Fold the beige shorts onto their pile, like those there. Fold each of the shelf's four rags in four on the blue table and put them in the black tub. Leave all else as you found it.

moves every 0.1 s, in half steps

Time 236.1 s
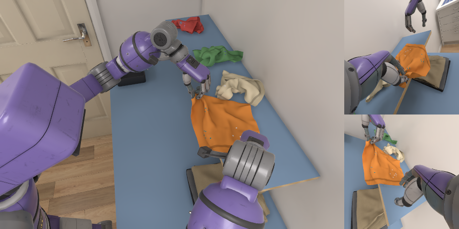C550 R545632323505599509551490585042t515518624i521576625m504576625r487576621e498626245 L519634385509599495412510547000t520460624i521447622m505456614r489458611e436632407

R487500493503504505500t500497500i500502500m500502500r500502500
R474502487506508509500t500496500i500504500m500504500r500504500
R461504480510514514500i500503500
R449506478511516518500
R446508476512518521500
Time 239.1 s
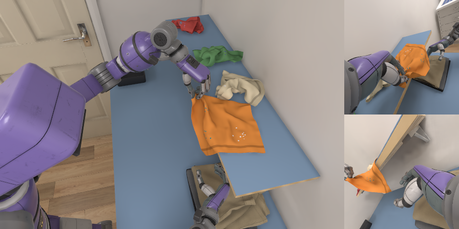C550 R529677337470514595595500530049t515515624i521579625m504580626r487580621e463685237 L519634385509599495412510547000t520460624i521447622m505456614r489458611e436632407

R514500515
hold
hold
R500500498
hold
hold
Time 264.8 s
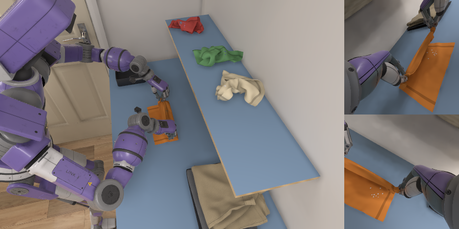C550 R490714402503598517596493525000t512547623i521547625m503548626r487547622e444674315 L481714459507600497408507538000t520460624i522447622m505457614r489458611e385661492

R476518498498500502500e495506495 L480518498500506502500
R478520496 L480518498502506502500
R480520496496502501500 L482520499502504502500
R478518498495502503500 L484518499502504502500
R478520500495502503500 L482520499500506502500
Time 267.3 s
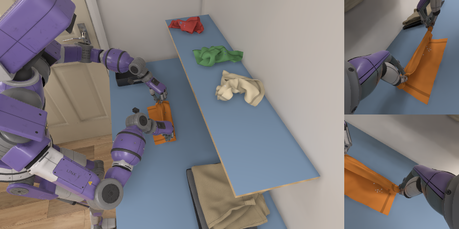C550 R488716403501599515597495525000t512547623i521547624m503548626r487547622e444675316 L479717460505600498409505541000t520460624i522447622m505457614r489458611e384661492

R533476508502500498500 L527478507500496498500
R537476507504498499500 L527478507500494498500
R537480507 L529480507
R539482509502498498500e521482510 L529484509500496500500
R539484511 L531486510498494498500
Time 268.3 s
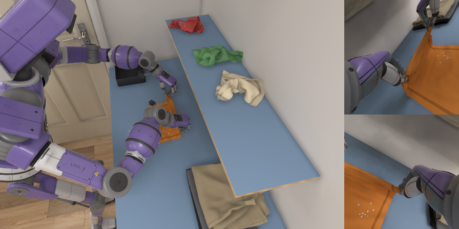C550 R506709408502598518596494526000t512547623i521547624m503548626r487547622e451669323 L492710463506600497407507536000t520460624i522447622m505457614r489458611e395661489

hold
hold
hold
R494502499 L496500499
R489504496 L490500498
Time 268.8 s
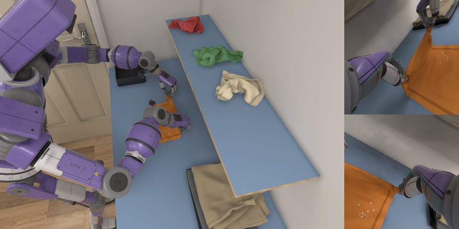C550 R505709408502598518596494526000t512547623i521547624m503548626r487547622e451669323 L492710463507600497407507536000t520460624i522447622m505457614r489458611e394661489

R483504495 L484502497502502502500
R477504494 L480506496
R475508493498500498500 L479508494500502502500
R475512493 L477508494500504502500
R475512491498500500500 L477510494
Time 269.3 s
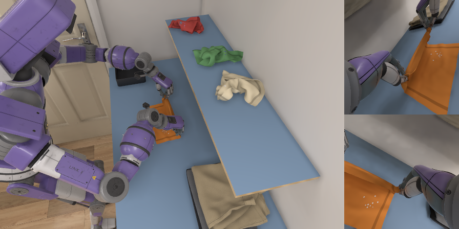C550 R499712406503598518596493526000t512547623i521547624m503548626r487547622e449672320 L486712462505600498408505538000t520460624i522447622m505457614r489458611e391661491

R475514491 L477514494502504500500
R475516493498500502500e494504491 L477516494502504502500
R477518494496500501500 L477518494500504502500
R477520494 L478520496500504502500e487496506
R479520494498500502500 L480520496500504502500e489496506
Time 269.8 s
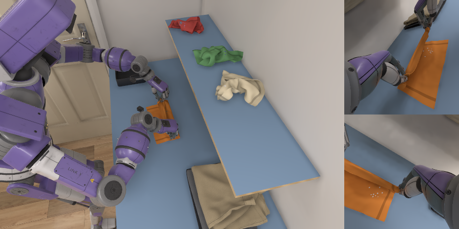C550 R492716404502599515596494526000t512547623i521547624m503548626r487547622e446674318 L480716460504600498409504542000t520460624i522447622m505457614r489458611e386661492

R481522494496500501500 L483522495500504500500
R481524494 L483524495502504500500
R482522497496500499500 L482522497502504502500
R482524497496500501500 L482524497502504502500
R486524497494500501500 L486526497502504502500
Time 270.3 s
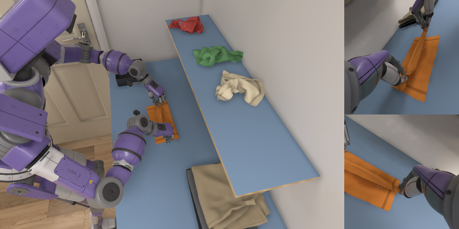C550 R487723403502599511596496526000t512547623i521547624m503548626r487547622e443676317 L475723459502600499411503545000t520460624i522447622m505457614r489458611e384662492

R488526498494500501500 L490526498500504502500
R492526499495500503500 L492526499500504502500
R496524499495500503500 L496526499
R498518500 L498520500
R500512498 L500516500
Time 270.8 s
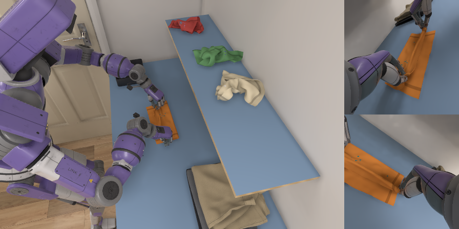C550 R486729403500600508596498526000t512547623i521547625m503548626r487547622e442678319 L474729458501600499412502547000t520460624i522447622m505457614r489458611e383664491

R500506498
hold
L500500502
hold
Lt497507500
Lt496522501
Lt494532502i499511494
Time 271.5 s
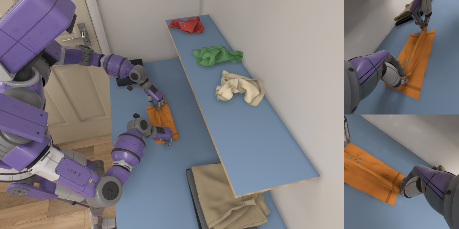C550 R486729403500600508596498526000t512547623i521547624m503548626r487547622e441678319 L474730458501600499412502547000t518469624i521453619m505457614r489458611e384664491

Lt495531500
hold
hold
hold
hold
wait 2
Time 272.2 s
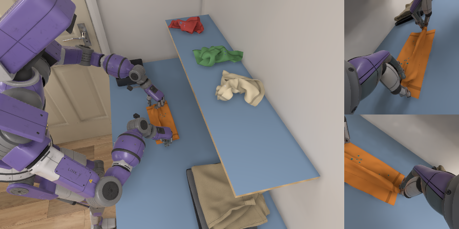C550 R486729403500600508596498526000t512547623i521547624m503548626r487547622e441678319 L474730458501600499412502547027t513499624i521458616m505457614r489458611e384664491

R492500499
R485500495
R481502494e498498491
R481502494
R489500496
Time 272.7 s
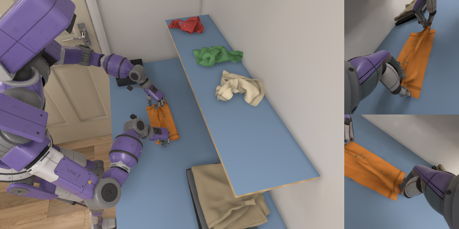C550 R482729402500600508596498526000t512547623i521547624m503548626r487547622e440678317 L474730458501600499412502547027t513499624i521458616m505457614r489458611e384664491

hold
hold
hold
L502490500t502496500i500470509m499471511r498469510
R500498500 L504480499t502491500
R502496500 L507472495502506498500t501488500
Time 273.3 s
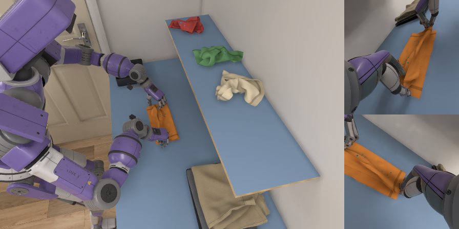C550 R482729401500600508596498526000t512547623i521547624m503548626r487547622e440679317 L474728458501600499412502547045t515496625i521436624m505435623r487435620e384664491

R502494500 L512472490502512498500t500486500i500492501m499492502
R502492500 L517476485505520497500t500487500m500498501
R502492500 L522482482507528495500
R502492500 L522486478507532497500
R502492502 L523490474507532497500
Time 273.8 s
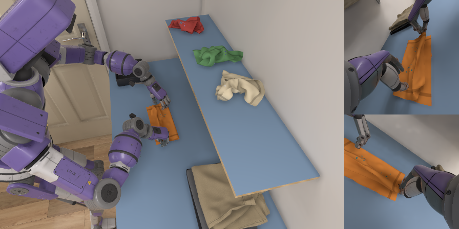C550 R482727401500600508596498526000t512547623i521547624m503548626r487547622e441678317 L479722454505600503423501564036t515479625i521428625m504428625r487427621e390662490

R504494503 L526494472507530495500
R504494501 L526496472507530495500
R504494501 L525500474505532495500
R504494501 L523502474505532493500
R504494501 L524504472503530493500
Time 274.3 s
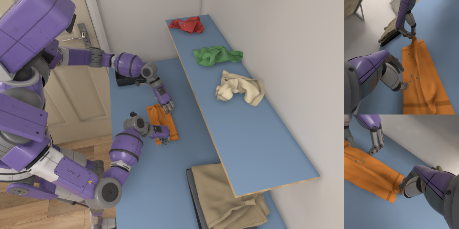C550 R483726402500600508596498526000t512547623i521547624m503548626r487547622e442678317 L486721447511599507446500584036t515479625i521428625m504428625r487427621e400664485

R504492501 L526506470503530493500
R506494503 L524510472503528493500
R506494503 L521510473503526494500
R504496501 L518508479503520496500
R502496500 L513506484503514496500
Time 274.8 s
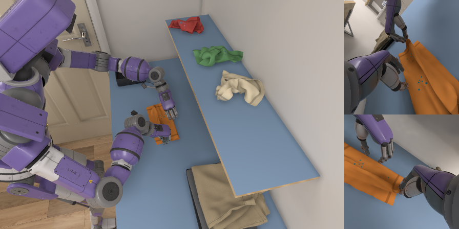C550 R484724402500600508596498526000t512547623i521547624m503548626r487547622e442677318 L492723440519598506469500595036t515479625i521428625m504428625r487427621e409665478

R502498500 L508504491501508496500
hold
L500500502500500500500
hold
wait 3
R500500502
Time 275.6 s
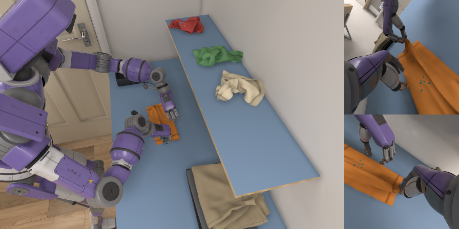C550 R485724402500600508596498526000t512547623i521547624m503548626r487547622e443677318 L493724439520598506472500596036t515479625i521428625m504428625r487427621e410665477

hold
hold
hold
R496500499501500496500
R493502497502500490500
R491504496503500486500
